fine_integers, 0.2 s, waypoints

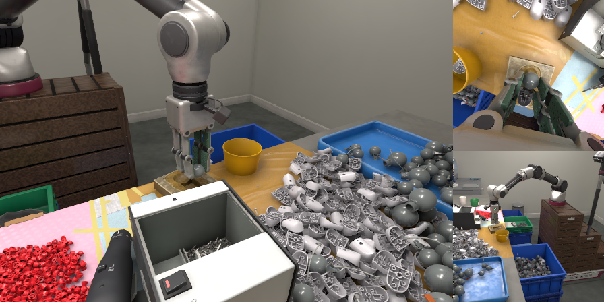R 940 256 834, 1 0 -100, 16 -99 0, 28. Camera 1377 51 1131, -73 48 -48, 53 84 3
94031,25556,83447,-31276,-2538,-162,2849

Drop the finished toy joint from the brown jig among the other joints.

92923,26678,87793,-31233,-3176,-81,2384
